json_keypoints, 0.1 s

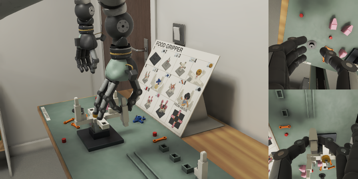R 473 -128 161, 1 0 -100, -100 -2 -1, 11, tips 0 -15 144, 23 83 143, 0 14 146, -23 78 145. L 500 295 179, 0 1 -100, 27 -96 -1, 28, tips 0 24 145, 23 -22 146, 0 -22 146, -23 -21 146. Base. Camera 172 -856 479, 40 86 -32, 90 -43 -4
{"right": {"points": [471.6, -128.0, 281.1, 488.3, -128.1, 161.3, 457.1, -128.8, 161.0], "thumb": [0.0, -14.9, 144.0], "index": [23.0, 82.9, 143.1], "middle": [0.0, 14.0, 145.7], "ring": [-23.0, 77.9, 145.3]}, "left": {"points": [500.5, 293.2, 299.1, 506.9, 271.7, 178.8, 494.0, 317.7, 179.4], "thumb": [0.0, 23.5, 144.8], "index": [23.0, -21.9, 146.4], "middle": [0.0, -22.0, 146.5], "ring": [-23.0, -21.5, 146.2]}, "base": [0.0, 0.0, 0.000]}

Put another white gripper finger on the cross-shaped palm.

{"right": {"points": [442.4, -82.6, 290.5, 453.0, -82.3, 170.5, 432.5, -82.8, 170.4], "thumb": [0.0, 8.1, 132.0], "index": [23.0, 79.8, 144.2], "middle": [0.0, -21.9, 124.8], "ring": [-23.0, 77.8, 145.4]}, "left": {"points": [500.6, 293.6, 298.8, 507.1, 271.9, 178.6, 494.1, 318.1, 179.1], "thumb": [0.0, 23.4, 144.9], "index": [23.0, -21.5, 146.4], "middle": [0.0, -21.9, 146.5], "ring": [-23.0, -21.7, 146.2]}, "base": [-0.1, 0.1, 0.000]}
